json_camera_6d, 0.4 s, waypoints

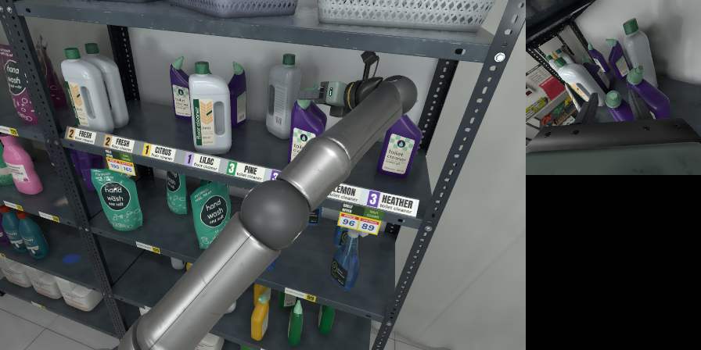R 120 -193 804, -63 -17 76, 76 3 65, 51. Base. Camera 1240, 3 -84 -54
{"arm": {"position": [0.120, -0.193, 0.804], "rotation": [0.134, -0.985, -0.105, 0.762, 0.035, 0.647], "gripper": 0.051}, "base": [0.000, 0.000, 0.000]}

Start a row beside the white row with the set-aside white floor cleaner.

{"arm": {"position": [0.116, -0.189, 0.769], "rotation": [0.109, -0.984, -0.142, 0.759, -0.010, 0.651], "gripper": 0.051}, "base": [0.000, 0.000, 0.000]}
